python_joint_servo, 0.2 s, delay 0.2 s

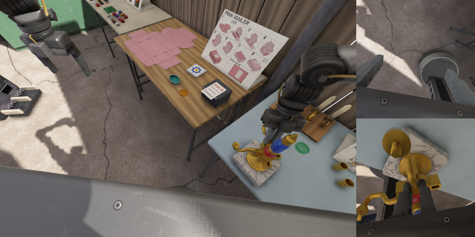R joints 107 41 -122 118 -71 23 -15, 378 -301 144, -38 2 -93, -6 -100 0, 14. L joints -37 134 37 107 -70 29 140, 474 422 314, 0 0 -100, 0 -100 0, 110. Torso joints 712. Base. Camera 119 9 635, 54 7 -84, 12 -99 0
right.servo_j([1.860, 0.724, -2.130, 2.057, -1.245, 0.400, -0.255])
right.gripper.move(0.014)
left.servo_j([-0.639, 2.333, 0.639, 1.875, -1.228, 0.511, 2.435])
left.gripper.move(0.110)
torso.move(0.712)
base.move(0.000, 0.000, 0.000)

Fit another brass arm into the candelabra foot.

right.servo_j([1.840, 0.720, -2.135, 2.047, -1.240, 0.380, -0.264])
right.gripper.move(0.000)
left.servo_j([-0.641, 2.336, 0.639, 1.874, -1.228, 0.512, 2.436])
